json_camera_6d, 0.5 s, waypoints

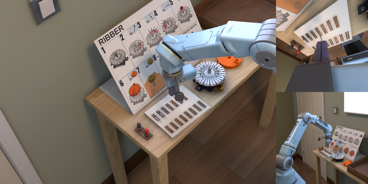R 117 -1 1343, 8 63 77, 92 -34 19, 0. Camera 1887, -8 -64 -77
{"arm": {"position": [0.117, -0.001, 1.343], "rotation": [-0.385, -0.692, 0.611, 0.920, -0.344, 0.190], "gripper": 0.000}}

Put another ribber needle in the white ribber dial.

{"arm": {"position": [0.219, -0.061, 1.387], "rotation": [0.360, -0.740, 0.569, 0.928, 0.223, -0.297], "gripper": 0.000}}
